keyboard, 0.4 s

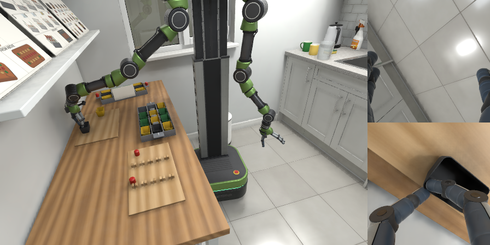R -729 623 1097, 0 100 0, 86 0 -51, 11, tips 0 -7 145, 12 5 144, -12 37 147. L 563 987 1192, 44 87 -24, -75 50 43, 126, tips 0 75 145, 12 -74 147, -12 -74 147. Base. Camera 1539, -5 53 85, 100 10 0

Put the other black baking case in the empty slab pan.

R> d42 r30 w18 i1 x11
